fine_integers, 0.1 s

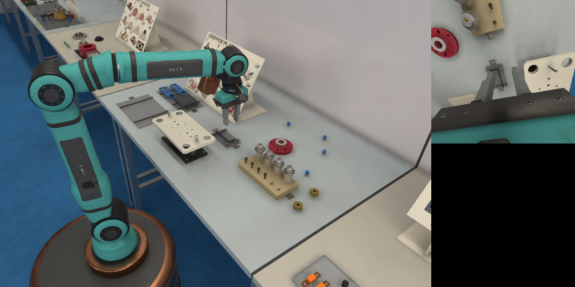R 554 -38 1010, -1 1 -100, -97 -23 0, 36. Base. Camera 110 -1021 1700, 29 75 -59, 93 -37 -1
55432,-3825,100950,-24576,19537,126,3560,0,0,0

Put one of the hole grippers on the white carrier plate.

60117,-9654,99607,-24619,19594,-17,3560,-2,-22,0
